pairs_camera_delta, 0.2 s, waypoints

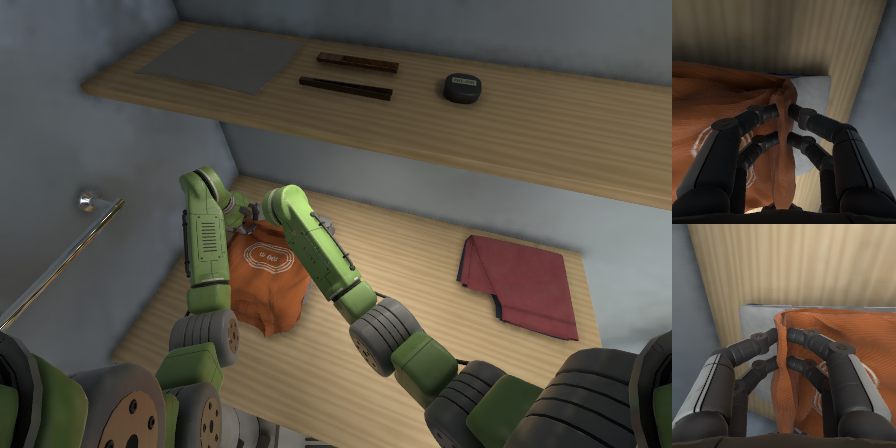R -79 31 818, 9 26 96, -25 94 -23, 3, tips 18 -10 144, 18 9 143, -18 9 143, -18 -10 144. L -261 -9 845, 9 27 96, 25 -94 24, 3, tips 19 9 144, 18 -10 144, -18 -9 144, -18 9 143. Base. Head 0 54. Camera 796, 0 -58 -81

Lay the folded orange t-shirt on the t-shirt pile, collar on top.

R: position x=+2 y=-5 z=+7 rotation rx=-1.1 ry=-0.4 rz=+0.3 grip=-3 thumb thumb_x=+0 thumb_y=+29 thumb_z=-19 index index_x=+0 index_y=-38 index_z=-28 middle middle_x=+0 middle_y=-39 middle_z=-29 ring ring_x=+0 ring_y=+41 ring_z=-30 | L: position x=+2 y=-5 z=+8 rotation rx=-1.0 ry=-0.4 rz=+0.3 grip=-3 thumb thumb_x=+0 thumb_y=-27 thumb_z=-17 index index_x=+0 index_y=+40 index_z=-30 middle middle_x=+0 middle_y=+39 middle_z=-30 ring ring_x=+0 ring_y=-39 ring_z=-29 | base forward=+0 left=+0 turn_left=+0.0
